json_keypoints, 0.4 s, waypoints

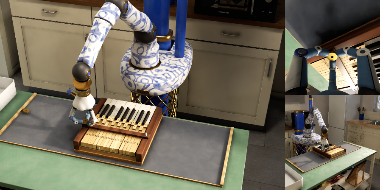R 560 -120 86, 0 0 -100, -55 84 0, 20, tips 0 -18 131, 15 9 132, -16 10 131. Base. Camera 1909 507 1197, -80 -23 -55, -27 96 1
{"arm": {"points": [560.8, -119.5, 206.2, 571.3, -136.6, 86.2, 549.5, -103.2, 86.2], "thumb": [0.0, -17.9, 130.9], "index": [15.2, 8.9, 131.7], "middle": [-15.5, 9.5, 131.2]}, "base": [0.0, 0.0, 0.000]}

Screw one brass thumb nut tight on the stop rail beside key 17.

{"arm": {"points": [561.5, -119.7, 207.8, 566.8, -131.4, 87.8, 555.2, -108.6, 87.8], "thumb": [0.0, -13.5, 128.4], "index": [8.2, 4.8, 127.4], "middle": [-8.9, 5.3, 126.5]}, "base": [0.1, 0.0, 0.000]}
